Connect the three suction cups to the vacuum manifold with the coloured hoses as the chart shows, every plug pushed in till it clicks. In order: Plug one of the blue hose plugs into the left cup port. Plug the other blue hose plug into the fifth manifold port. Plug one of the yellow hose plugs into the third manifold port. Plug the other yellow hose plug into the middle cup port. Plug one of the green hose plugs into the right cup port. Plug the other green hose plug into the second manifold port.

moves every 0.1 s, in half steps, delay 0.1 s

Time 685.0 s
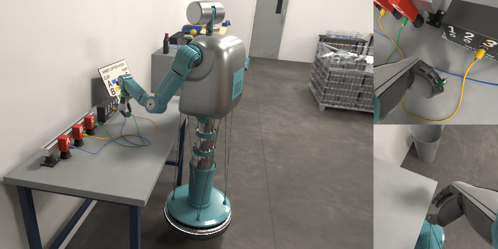C523 R522654786457577453531562572031t515524624i521570625m504569625e607606773 L422672681532579553535439571007t516466624i522442625m504445625e468634623

hold
hold
hold
L478500504500488500500e484490502
L453500509501476503500e470480509
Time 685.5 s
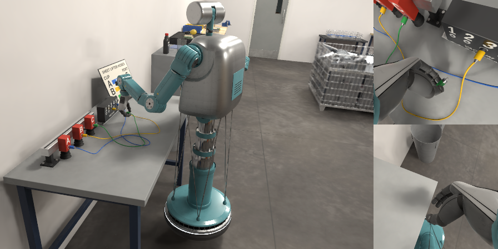C523 R522654786457577453531562572031t515524624i521570625m504569625e607606773 L421672681531579553534439571007t516466624i522442625m504445625e467634624

L436502513501470503500e467476521
L432504515501470503500e464472524
L435502514502474501500e461468519
L443500510501482503500e463468519
L457500507
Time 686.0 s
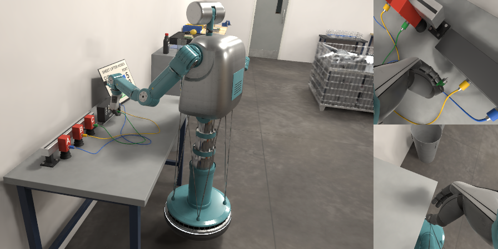C523 R522654786457577453531562572031t515524624i521570625m504569625e607606773 L404673684516579559516438577007t516466624i522442625m504445625e457627629

L468500508
L479500505500498500500
L486498503
L489498502
L488498504500498500500e486486503
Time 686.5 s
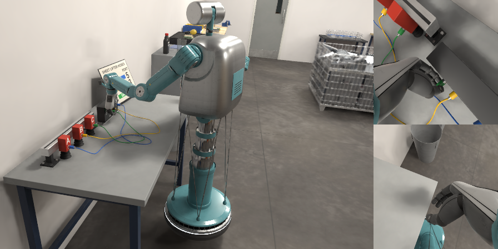C523 R522654786457577453531562572031t515524624i521570625m504569625e607606773 L397673686514579560514439578007t516466624i522442625m504445625e453622633

L485496504501496498500e482480505
L479494505499494497500e482478509
L478492507e482478512
L476492508500496500500
L473492508502496501500
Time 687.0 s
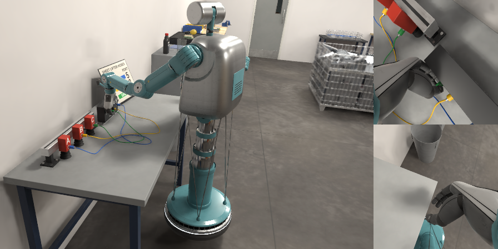C523 R523654786456577453531562572031t515524624i521570625m504569625e607606773 L395672686515579559509439579007t514466624i521442625m504445625e449618634

L473490508502496501500
L478490507
L480490508
hold
hold
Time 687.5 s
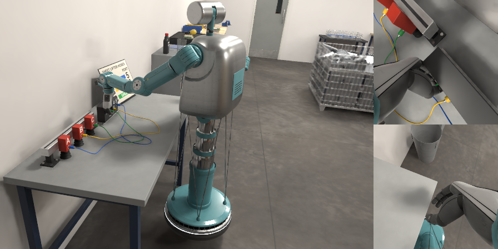C523 R523654786456577453531562572031t515524624i521570625m504569625e607606773 L394672686516579559507440579007t513464623i522441625m503443626e448615637

L487492505
L493494503
L503494499
L509496497
L508496498
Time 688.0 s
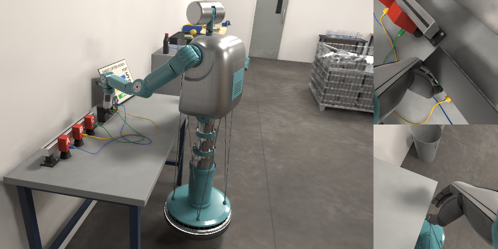C523 R522654786457577453531562572031t515524624i521570625m504569625e607606773 L395672686514579559508439579007t515464623i522441625m504444626e449617635

hold
hold
L502500501t501483494i498513495
L498500499t500491497i499505498m500500499
L498496499t499508500i500490500m500488500
